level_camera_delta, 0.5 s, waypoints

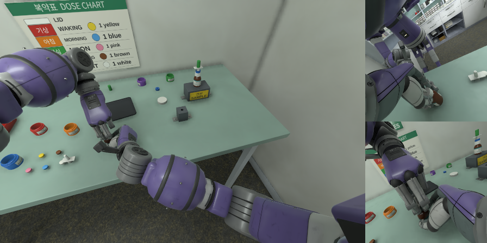R -254 436 315, -80 57 20, 24 -1 97, 16, tips 15 25 124, 15 68 125, 7 45 63, -11 43 56. L -258 399 316, 2 100 0, -53 1 85, 16, tips 15 -30 124, 24 -61 125, 5 -60 124, -11 -43 56. Base. Head -16 47. Camera 1321, 0 73 68, 100 0 0

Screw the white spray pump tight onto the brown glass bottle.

R500499499500500500485t501516496i503484495m500500500r500500500 L499500499499551502485t500478492i498512496m500510496r500500500 B500500500 E500500
